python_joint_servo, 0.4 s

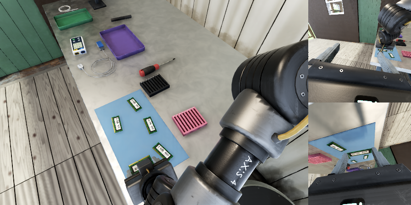R joints 90 -20 -130 51 -82 -5 -141, 627 -72 68, 34 -50 -80, 82 57 0, 69. L joints 11 60 -35 134 4 -23 -142, 510 231 232, 83 -55 -7, -55 -79 -26, 110. Torso joints 786. Camera 563 71 581, 9 -59 -80, -99 -12 -3
right.servo_j([1.568, -0.355, -2.266, 0.883, -1.426, -0.081, -2.463])
right.gripper.move(0.069)
left.servo_j([0.196, 1.054, -0.610, 2.343, 0.078, -0.395, -2.479])
left.gripper.move(0.110)
torso.move(0.786)

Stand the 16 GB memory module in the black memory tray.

right.servo_j([1.594, -0.301, -2.236, 0.982, -1.423, -0.117, -2.402])
right.gripper.move(0.061)
left.servo_j([0.198, 1.052, -0.611, 2.344, 0.076, -0.398, -2.480])
